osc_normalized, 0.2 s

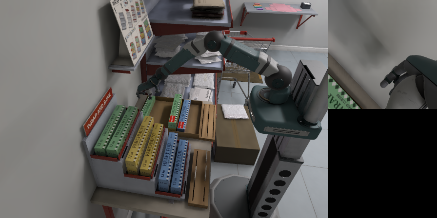R 759 -145 1007, 5 -17 -98, 100 0 5, 35, tips 15 13 124, 15 81 125, 6 43 74. Base. Camera 407 986 1845, 15 -77 -62, -98 -19 -1

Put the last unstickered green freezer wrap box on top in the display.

[0.001, -0.120, -0.200, -0.010, 0.060, -0.002, 0.28, 0.000, 0.000, 0.000, 0.000, 0.000, 0.000, 0.000, 0.000, 0.000, 0.000, 0.000, 0.000]
